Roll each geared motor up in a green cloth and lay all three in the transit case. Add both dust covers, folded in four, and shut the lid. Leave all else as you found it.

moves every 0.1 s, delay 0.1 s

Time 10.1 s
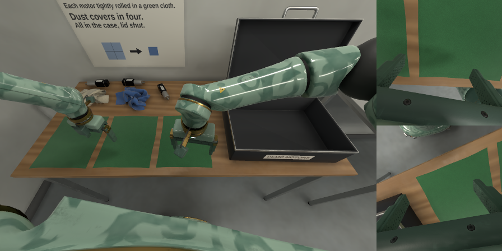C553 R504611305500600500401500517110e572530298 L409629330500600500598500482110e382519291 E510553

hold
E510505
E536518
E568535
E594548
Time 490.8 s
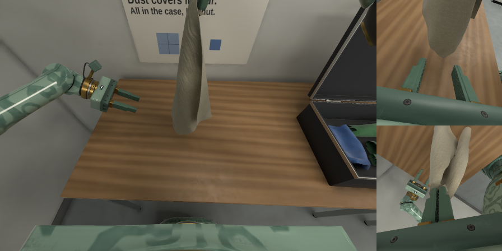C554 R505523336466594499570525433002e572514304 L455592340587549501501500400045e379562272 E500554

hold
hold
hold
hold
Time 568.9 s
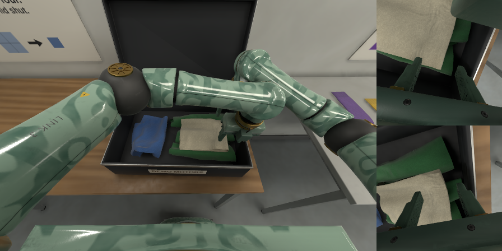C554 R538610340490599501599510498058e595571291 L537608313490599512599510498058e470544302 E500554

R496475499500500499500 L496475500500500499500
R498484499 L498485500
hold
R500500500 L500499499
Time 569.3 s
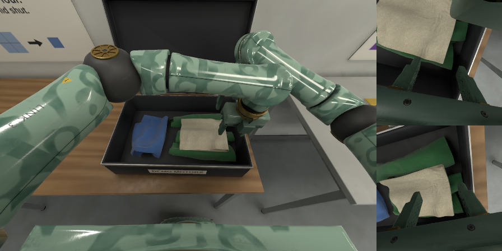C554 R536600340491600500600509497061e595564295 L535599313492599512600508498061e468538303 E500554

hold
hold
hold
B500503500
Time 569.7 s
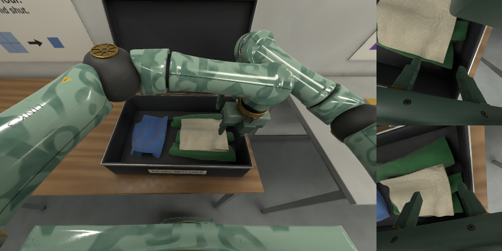C554 R536600340491600500600509497061e595564295 L535599313492599512600509498061e468538303 E500554

B501514500
B502529500
B503542500
B504552500
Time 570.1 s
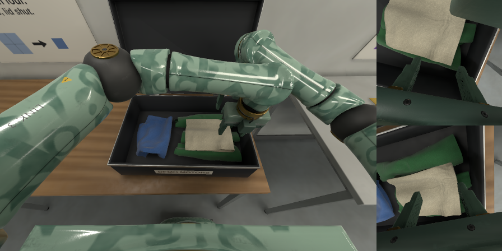C554 R536600340491600500600509497061e596564295 L535599313491599512600509498061e470538303 E500554

B505557500
B505557500
B504552500
B503544500
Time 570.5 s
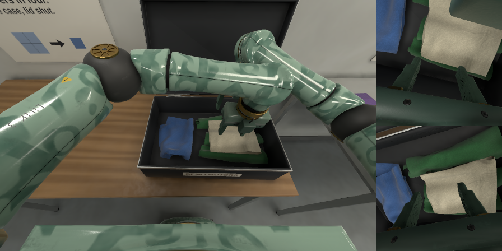C554 R536600340491600500600509497061e598564294 L535599313492599512600508498061e471538303 E500554

B502531500
R502500499500500500500 B501515500
hold
hold
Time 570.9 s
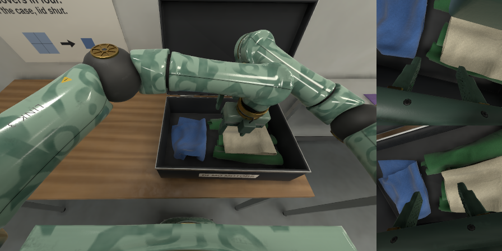C554 R537600340492600500600508497061e596564295 L536599313492599512600508497061e469538303 E500554

hold
hold
R499499500
hold
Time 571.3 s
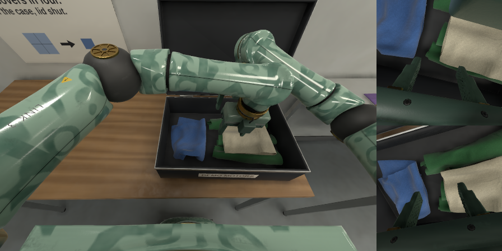C554 R536600340492600500600508497061e595564295 L535599313492599512600508498061e468538303 E500554

hold
hold
R496498498499506500497 L483496498500507500495
R494497497499512500500 L467494497499514499491
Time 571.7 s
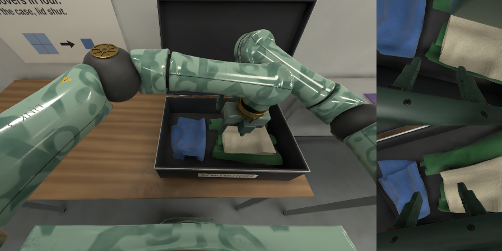C554 R536600340491600500600509497060e595563295 L535599313492599512600509496061e468538303 E500554

R491496497499515500497 L459492497498517499500
R491496497498515501494 L459493497498517499496
R492496497498515501500 L460493497498517500500
R493496497498515501500 L460493497498517500496e456505503
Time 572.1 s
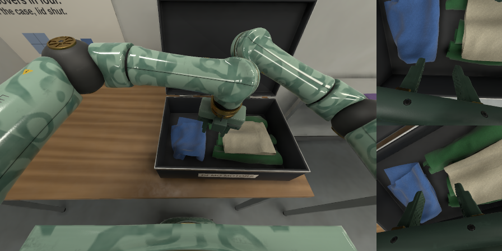C554 R533599339491600500596509475052e594561296 L518596312497599512596506472048e450537308 E500554

R492496497498515500500 L459492496498517500500e456506500
R491497497498515500495 L460493497498517500500
R485500498498516501500 L463495499499517501500
R478503499497517503500 L465497501499517502497
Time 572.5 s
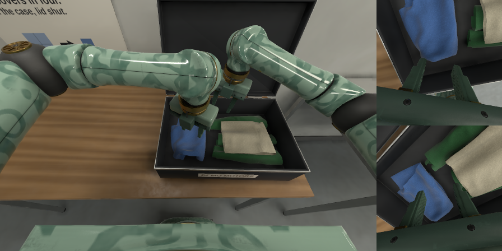C554 R529598338490600499588508453047e593559298 L502593311500599510586505449044e431539308 E500554

R474504500497518503500 L467498502498517502500
R474504500497519503496 L467498502498518501500
R475504500497519503500 L467499502499518501500e468510489
R475504500497518503500 L467499502499517502496e470510488
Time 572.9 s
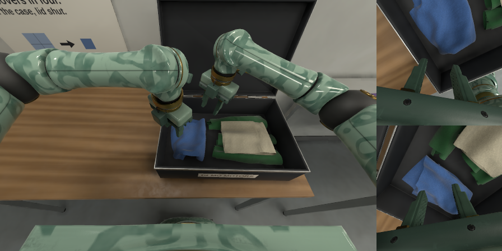C554 R518600338486599498572509431043e587558300 L487592312501600509570506428041e417541305 E500554

R474504500497518503500 L467498502499517502500e471508487
R474504501497518503495 L468498502499517501500
R474504500497518503500 L468498502499518501500
R475504500497518503500 L468498502499517502497
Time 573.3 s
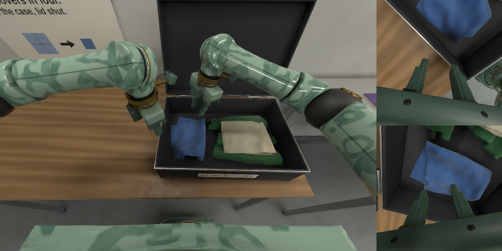C554 R507602338481598497550507414038e580559302 L473591313501600507549506413037e403545299 E500554

R476510499497518504500 L468498502500517502500
R477516499497518504495 L468499502500517501500
R477519499497517504500e484516497 L467499503499517501500
R476519499497517504500 L467498503499518502497
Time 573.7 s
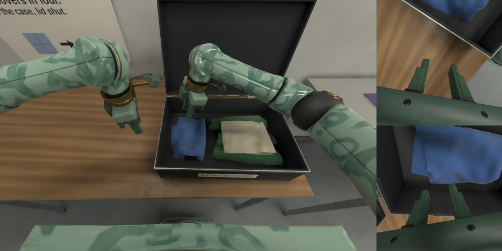C554 R497607338476597498525504403033e573562303 L459591315501600506525506403034e392547292 E500554

R477519499497517504500 L468498502499518502500
R479518500497517503500 L470498502499516501500e482506481
R487510499498510502500 L482499501500509501500
R496503499499503501497 L494500500500503501500
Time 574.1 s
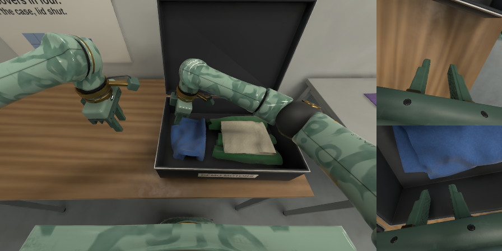C554 R488615338471596500500500400033e566567302 L446590316501600505501505400031e383548283 E500554

hold
hold
hold
hold
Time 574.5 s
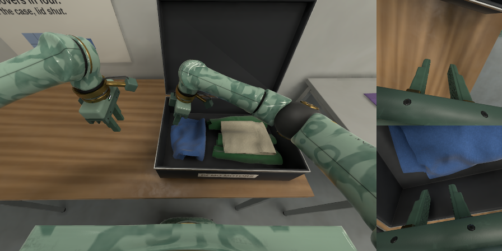C554 R487615338471596500500500400033e565568301 L446590316500600505499505400031e382549282 E500554

R500499500
hold
hold
hold
R499508502
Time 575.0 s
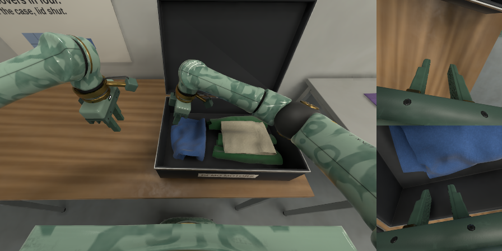C554 R487615338471596500500500400030e565568301 L446590316500600505500505400031e382549282 E500554

R497517504501501500503
R497521504
R497519504
R498512502
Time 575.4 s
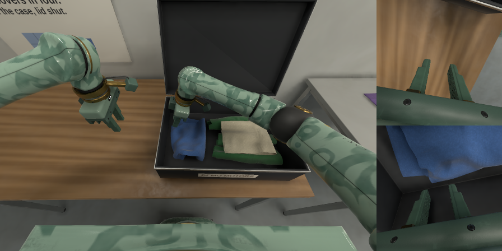C554 R486622340471596500499500400033e563571300 L446590316500600505500505400031e382549282 E500554

hold
hold
hold
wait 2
R500501500
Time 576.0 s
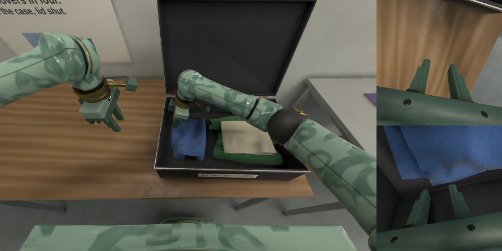C554 R486624340471596501499500400033e562572300 L446590316500600505500505400031e382549282 E500554

R500503500
R500505500
R500505499
R500505499
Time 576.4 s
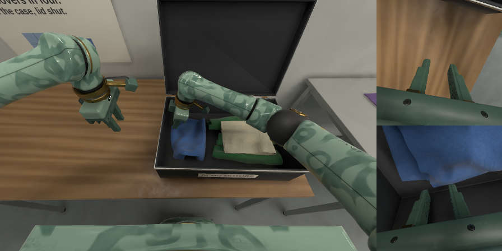C554 R486626340471596501499500400033e562573299 L446590316500600505500505400031e382549282 E500554

R500505499
R501506500
R501506500
R500505500
